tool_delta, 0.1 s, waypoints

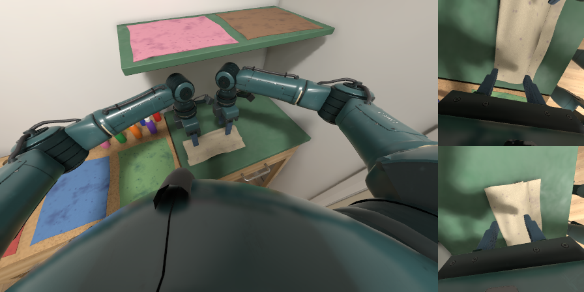R 22 436 413, -2 100 -1, 39 0 -92, 54. L -100 436 357, 2 100 0, 39 -1 -92, 55. Base. Head -13 54. Camera 1308, 0 81 59, 100 0 0

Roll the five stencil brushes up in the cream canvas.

R501498504501500500523 L500499504500500500524 B500500500
